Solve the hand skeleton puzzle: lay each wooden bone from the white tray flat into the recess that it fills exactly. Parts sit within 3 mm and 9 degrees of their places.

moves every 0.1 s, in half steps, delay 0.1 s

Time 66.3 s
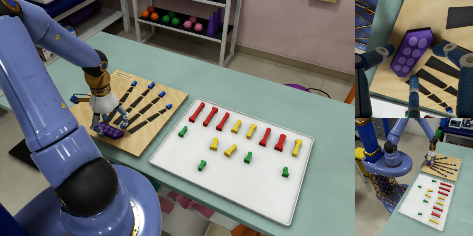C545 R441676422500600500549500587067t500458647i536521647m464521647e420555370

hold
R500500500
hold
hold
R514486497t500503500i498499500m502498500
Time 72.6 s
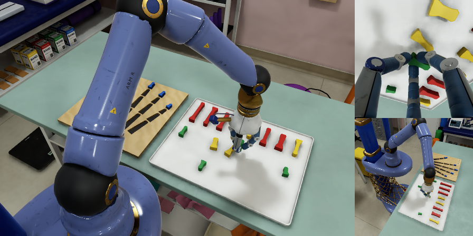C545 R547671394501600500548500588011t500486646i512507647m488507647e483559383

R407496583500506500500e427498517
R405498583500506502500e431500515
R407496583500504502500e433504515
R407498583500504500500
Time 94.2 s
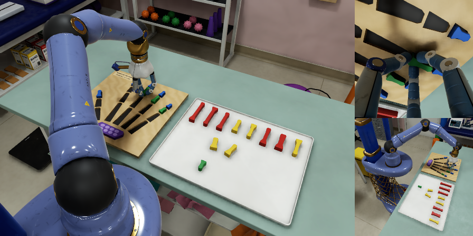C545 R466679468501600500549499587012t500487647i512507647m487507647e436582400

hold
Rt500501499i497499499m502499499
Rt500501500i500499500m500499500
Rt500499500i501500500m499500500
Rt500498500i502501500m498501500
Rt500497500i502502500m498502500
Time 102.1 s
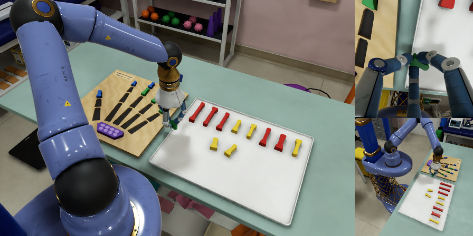C545 R491670422501600499574499433011t500489646i513507646m488507646e429567388

R426498593502398502500
R426498593502400502500
R428498591502400500500e497516512
R428498593502400500500e499522518
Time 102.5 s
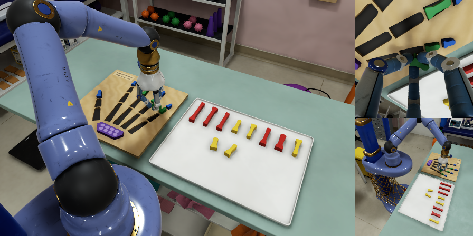C545 R476669442501600500600499501011t500489646i513507646m488507646e428568388

R426498593500398502500e507526522
R428500591500400502500e514532527
R432500589502404502500m504499499e514538529
R441506576502418502500
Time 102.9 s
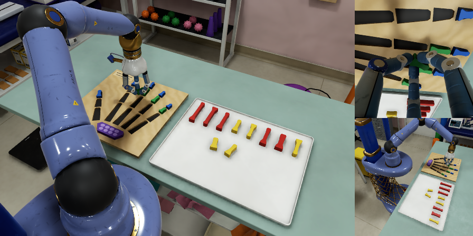C545 R460669462501600499572500569011t500489646i513507646m488507646e428574393

R456514557502436502500
R471522538502458502500
R484526523502476502500
R495518512502488502500
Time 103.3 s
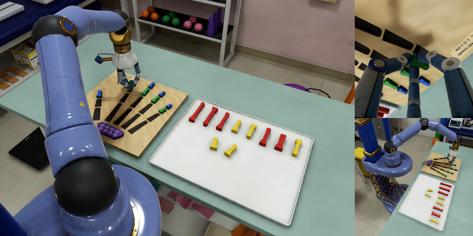C545 R451672473501600500537500593011t500489646i513507646m488508647e431582398

hold
R500500500500500500500
hold
hold
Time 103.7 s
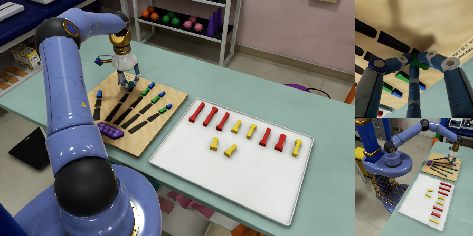C545 R451674474501600500534500594011t500489646i513507646m488507647e432584399

R502508500502502500500
R502514498
R502518498500502500500
R500516500
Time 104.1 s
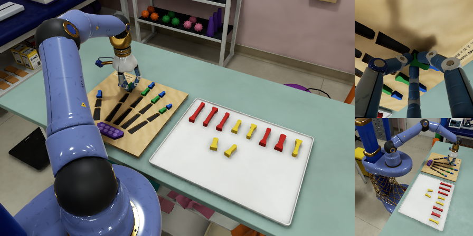C545 R451676474501600501535499594011t500489646i513507646m488508647e431584400

R500512500
R500508500
hold
R500502500
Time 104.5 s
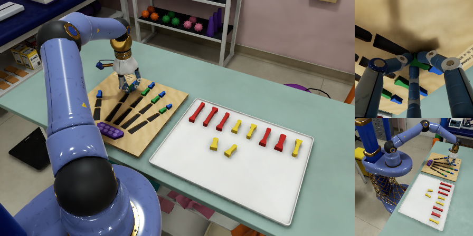C545 R451679474501600500535499594011t500489646i513507646m488508647e431586400

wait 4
R500500498
Rt500501500m504498498
hold
hold
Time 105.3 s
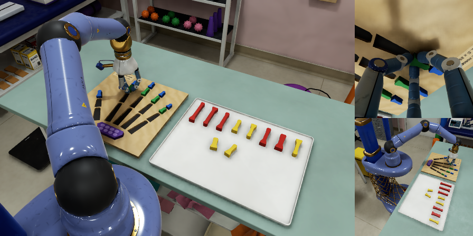C545 R451679474501600500535499594011t500489647i513507647m488507647e431586400

Ri498499499m502499499
Rt500500499i500501500m500501500
Ri501501500m499501500
Rt500498500i502501500m498501500
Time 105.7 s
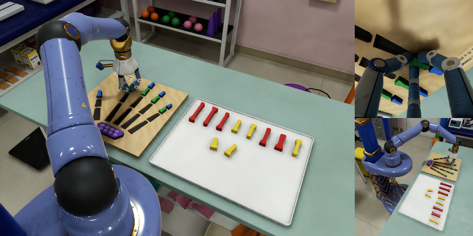C545 R451679473501600500535499594012t500489647i513508647m488508647e431586400

Rt500497500i502501500m498501500
Rt500497500i503502500m497502500
Rt500490500i507504500m493504500
Rt500487500i510506500m490506500
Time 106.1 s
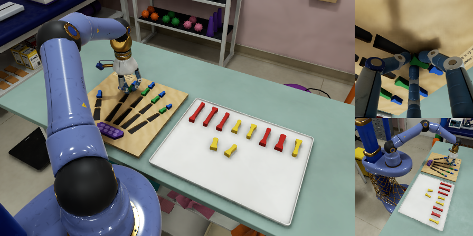C545 R451679474501600500535499594017t500485646i516509646m485509646e431586400

hold
hold
Rm497501500
hold
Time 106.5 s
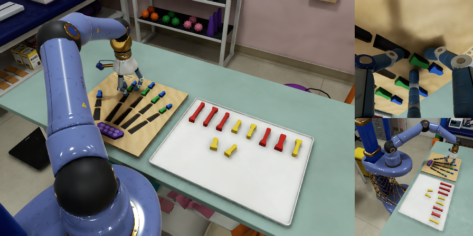C545 R451679474501600500535499594039t500473646i525514646m476514646e431586400

R500492500
R500476500
R508464495500504500500i499500500m501499500
R519462491500508500500i498499500
R541468481500518500500
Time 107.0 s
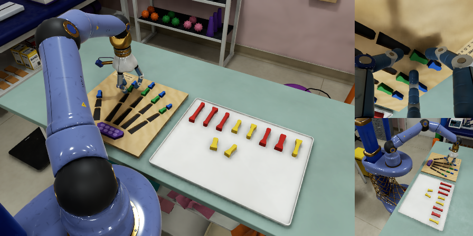C545 R451675473501600500536499593040t500473646i525514646m476514646e432583399

R566476469500528500500e511470489
R589484456500538500500e517470491
R607492447498546500500e526474494
R618496442498552500500e534478498
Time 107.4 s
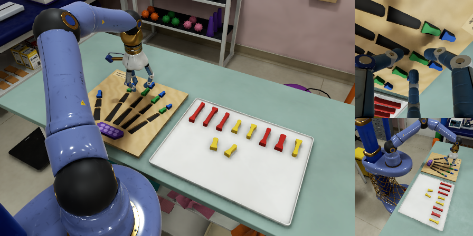C545 R462670468501600501550499587038t500473646i523513646m477513646e434577397

R620500442500552500500e540484501
R622500442500552498500e544488503
R620500442498552498500e547496507
R620500440498554500500e551500509
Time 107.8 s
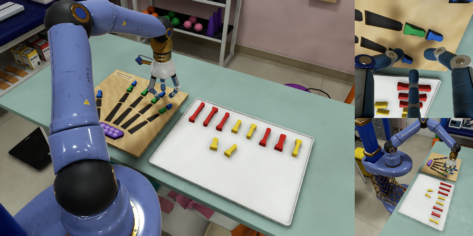C545 R490669454500600501581499558038t500473646i523513646m477513646e443573397

R622500440500554500500e557504510
R620500442500552500500e559510510
R620500442500552498500
R622500440500552498500
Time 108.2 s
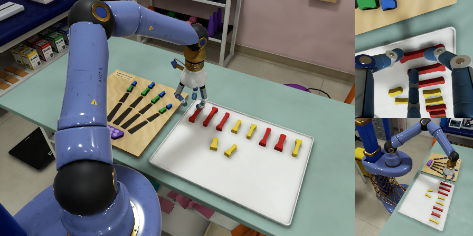C545 R515669442500600500597500522038t500473646i523513646m477513646e455573398

R622500440500552500500
R620502442500552500500
R620502444500552498500e578534503
R607504447500546498500
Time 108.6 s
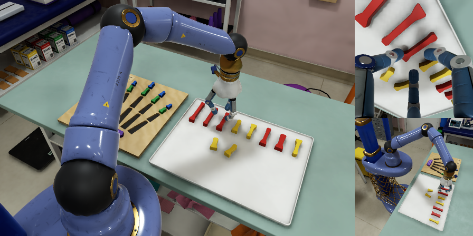C545 R541669429500600500599500484038t500473646i523513646m477513646e471577399

R587512456500538498500
R562520470500528498500
R541528481500518500500
R521524491500508500500
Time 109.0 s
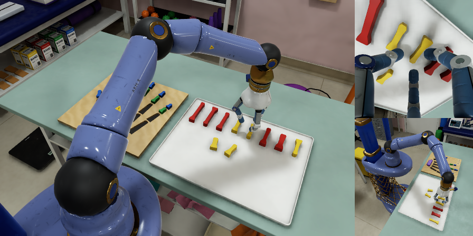C545 R560672419500600499590499456038t500473646i523513646m477513646e486584398

R510512495
hold
hold
hold
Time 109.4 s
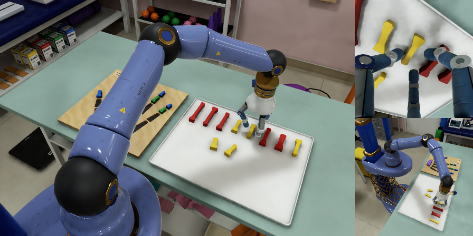C545 R563675418500600499588500452038t500473646i523513646m477513646e489587398

hold
R498510500
R498518500
R500520500
R500516500
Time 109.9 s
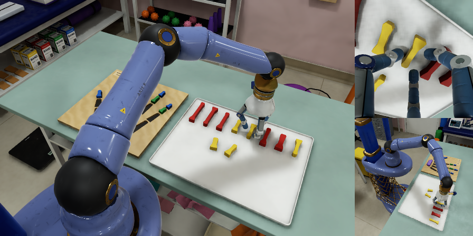C545 R563678418500600499588499453038t500473646i523513646m477513646e489587399

R500512500
R500508498
R500504498
hold
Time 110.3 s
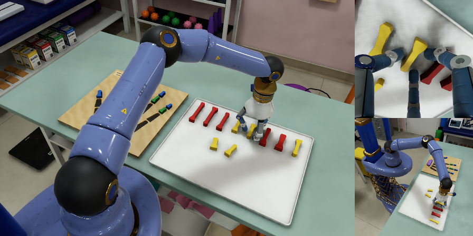C545 R563680418500600499588500453038t500473646i523513646m477513646e489589399

hold
Rt500505500i496497500m505498500
Rt500511500i491495500m509495500
Rt500512500i490494500m510494500
Rt500501499i498499499m502499499
Rt500502499i496498498m504498498
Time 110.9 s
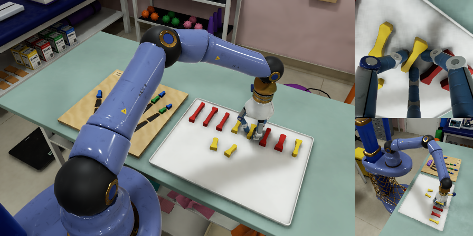C545 R563680418500600499588499453026t500480647i518510647m482511647e489589399

Rt500504498i496497498m504497498
Rt500505499
hold
Ri499498500
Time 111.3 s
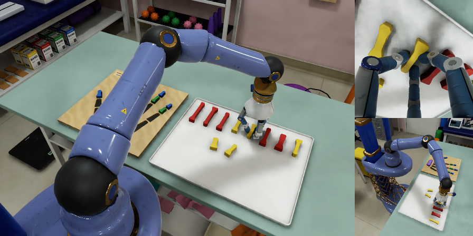C545 R563680418500600499588499453017t500483646i513508645m486509645e489589399

hold
hold
R500482500
R498466500500498500500
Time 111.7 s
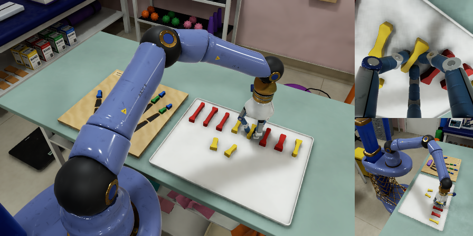C545 R563680418500600499588499453016t500483646i513508646m487508646e489589399

R488462503500490500500e482480499
R476468508500478500500
R455474517500460500500
R437480522500442500500
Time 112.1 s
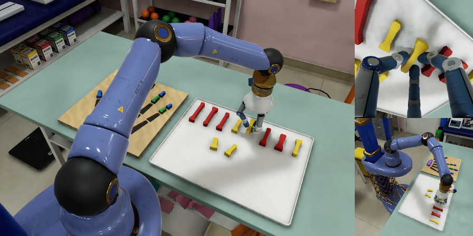C545 R560673419501600500592499460016t500482646i513508646m487508645e486584398

R418488528500424500500m500498500
R404494533500412500500e435458494
R398496535498406500500e433462493
R398496533498406500500e441464488
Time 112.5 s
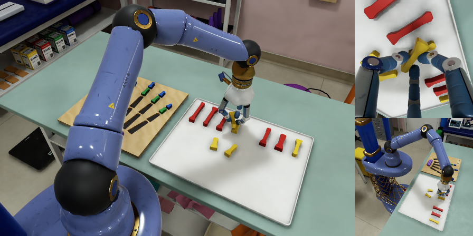C545 R547671423501600500600499503016t500483646i513508646m487508646e474575398

R400498533498406502500e449464483
R398498533498406502500e453466481
R400498535500406502500e457470481
R400496533500408500500
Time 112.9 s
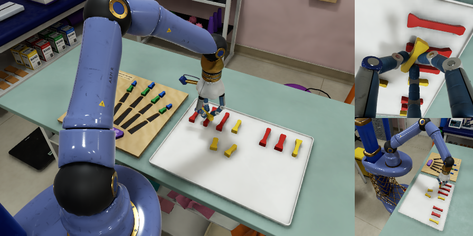C545 R522670432501600500568499573016t500482646i513508646m487508646e462567394

R398496533500406500500
R400498533498406500500
R400498535498406502500
R398498535498408502500
